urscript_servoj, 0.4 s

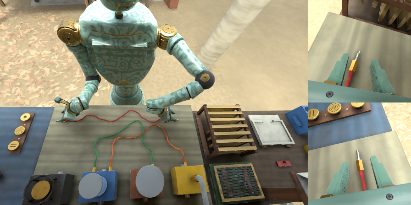R joints 11 -7 -4 118 3 -148 -53, 372 -345 868, -1 -70 -72, -100 1 1, 40. L joints 93 37 -121 113 117 -134 45, 389 314 870, -2 71 -71, 100 4 1, 40. Torso joints 320. Base. Camera 764 70 1690, -50 13 -86, 7 99 11
servoj([0.1866, -0.1188, -0.0612, 2.0645, 0.0556, -2.5784, -0.9259]) # right
rq_move(161) # right
servoj([1.6303, 0.6408, -2.1120, 1.9740, 2.0493, -2.3469, 0.7885]) # left
rq_move(161) # left
set_torso([0.320])
set_base([0.000, 0.000, 0.0000])

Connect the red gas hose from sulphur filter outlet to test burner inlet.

servoj([0.1702, -0.0851, -0.0642, 2.0288, 0.0660, -2.5270, -0.9155]) # right
servoj([1.5785, 0.6590, -2.1039, 2.0022, 1.9504, -2.3402, 0.7509]) # left
set_base([0.000, 0.000, -0.0001])
